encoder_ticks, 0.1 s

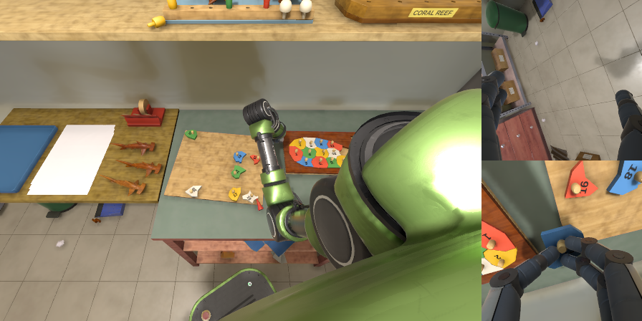R joints 18 13 103 -42 -112 -72, 521 -448 110, 31 -18 -93, 71 69 10, 3, tips 0 -11 145, 12 12 147, -12 5 146. L joints 85 -12 113 0 -108 -64, 188 526 2, 59 14 -79, -72 -36 -60, 126, tips 0 75 145, 12 -74 147, -12 -74 147. Torso joints 625. Base. Head -32 56. Camera 92 -38 819, 47 -30 -83, -53 -85 0
2253,2192,3224,1566,777,1231,3,0,-11,145,12,12,147,-12,5,146,3016,1909,3338,2050,815,1323,126,0,75,145,12,-74,147,-12,-74,147,625,0,0,2048,1685,2685

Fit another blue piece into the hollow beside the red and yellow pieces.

2353,2133,3302,1687,775,1532,0,0,-9,144,12,10,146,-12,6,146,3015,1909,3338,2049,815,1324,126,0,75,145,12,-74,147,-12,-74,147,625,0,0,2048,1685,2685
